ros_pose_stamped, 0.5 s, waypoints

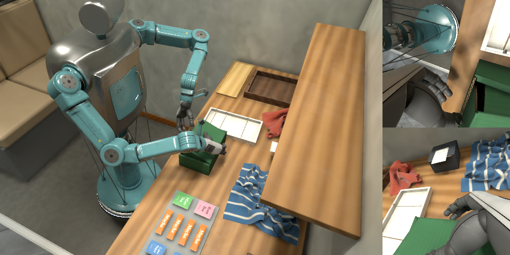R 571 -1 87, -26 81 -52, 90 2 -43, 78, tips 17 0 125, 21 93 126, 3 93 125. L 434 15 73, 57 -63 -52, 68 1 73, 34, tips 16 -22 125, 21 -70 125, 4 -70 125. Base. Camera 817 -763 965, -30 64 -71, 90 43 0
right_pose: {position: {x: 0.5706, y: -0.0012, z: 0.0874}, orientation: {x: -0.678, y: -0.548, z: -0.175, w: 0.457}}
right_gripper: {position: 0.0777}
right_thumb: {thumb_x: 0.0174, thumb_y: 0.0002, thumb_z: 0.1247}
right_index: {index_x: 0.0214, index_y: 0.0929, index_z: 0.1256}
right_middle: {middle_x: 0.0034, middle_y: 0.0929, middle_z: 0.1252}
left_pose: {position: {x: 0.4344, y: 0.0154, z: 0.0731}, orientation: {x: 0.701, y: 0.520, z: 0.049, w: 0.486}}
left_gripper: {position: 0.0336}
left_thumb: {thumb_x: 0.0161, thumb_y: -0.0216, thumb_z: 0.1247}
left_index: {index_x: 0.0211, index_y: -0.0702, index_z: 0.1255}
left_middle: {middle_x: 0.0041, middle_y: -0.0703, middle_z: 0.1254}
base: {forward: 0.0000, left: 0.0000, turn_left: 0.000}

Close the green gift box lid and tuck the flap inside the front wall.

right_pose: {position: {x: 0.5707, y: 0.0000, z: 0.0757}, orientation: {x: -0.665, y: -0.634, z: -0.217, w: 0.331}}
right_gripper: {position: 0.0773}
right_thumb: {thumb_x: 0.0103, thumb_y: 0.0005, thumb_z: 0.1247}
right_index: {index_x: 0.0213, index_y: 0.0924, index_z: 0.1255}
right_middle: {middle_x: 0.0044, middle_y: 0.0929, middle_z: 0.1252}
left_pose: {position: {x: 0.4052, y: 0.0298, z: 0.0935}, orientation: {x: 0.700, y: 0.520, z: 0.049, w: 0.486}}
left_gripper: {position: 0.0320}
left_thumb: {thumb_x: 0.0148, thumb_y: -0.0233, thumb_z: 0.1248}
left_middle: {middle_x: 0.0033, middle_y: -0.0696, middle_z: 0.1253}
